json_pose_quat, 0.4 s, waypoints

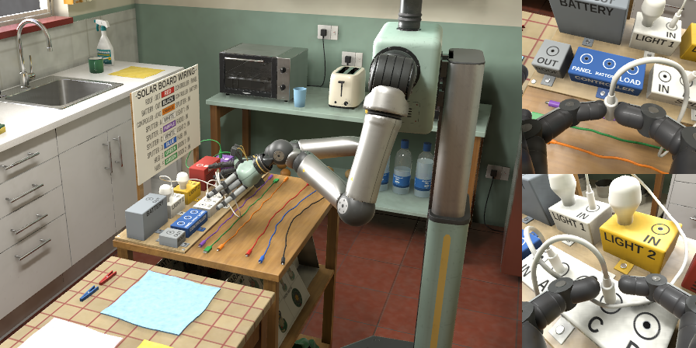R 671 -81 78, 79 48 -38, 51 -86 -2, 14, tips 0 -17 129, 23 102 129, 0 15 130, -23 103 129. L 574 135 151, 79 6 -61, 7 -100 -1, 6, tips 0 14 128, 23 -78 145, 0 -10 132, -23 -82 144. Base. Camera -29 1867 947, 25 -89 -37, -96 -27 1
{"right": {"position": [0.671, -0.081, 0.078], "rotation": [0.158, -0.801, -0.216, -0.536], "gripper": 0.014, "thumb": [0.000, -0.017, 0.129], "index": [0.023, 0.102, 0.129], "middle": [0.000, 0.015, 0.130], "ring": [-0.023, 0.103, 0.129]}, "left": {"position": [0.574, 0.135, 0.151], "rotation": [0.019, -0.896, -0.030, -0.442], "gripper": 0.006, "thumb": [0.000, 0.014, 0.128], "index": [0.023, -0.078, 0.145], "middle": [0.000, -0.010, 0.132], "ring": [-0.023, -0.082, 0.144]}, "base": [0.000, 0.000, 0.000]}

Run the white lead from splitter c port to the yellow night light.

{"right": {"position": [0.675, -0.078, 0.078], "gripper": 0.004, "thumb": [0.000, -0.012, 0.129], "middle": [0.000, 0.010, 0.130], "ring": [-0.023, 0.103, 0.128]}, "left": {"gripper": 0.000, "thumb": [0.000, 0.007, 0.125], "index": [0.023, -0.079, 0.145], "middle": [0.000, 0.000, 0.126]}}
